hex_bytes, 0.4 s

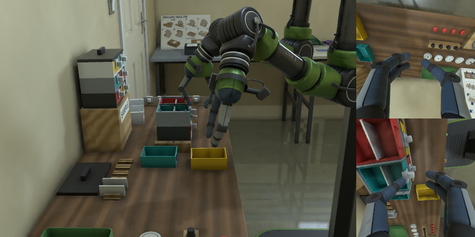R 52 389 1194, -5 100 1, 99 5 -10, 41, tips 0 -29 145, 12 29 147, -12 28 147. L 71 326 762, -25 97 2, -4 1 -100, 21, tips 0 20 145, 12 -19 147, -12 -19 147. Base. Camera 542, -1 35 94, 100 3 0

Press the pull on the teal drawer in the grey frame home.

7F87F08C97FD8037EBAD28008008008008008008008008007FC800803800800800D3F800800800800800800800800800800800800
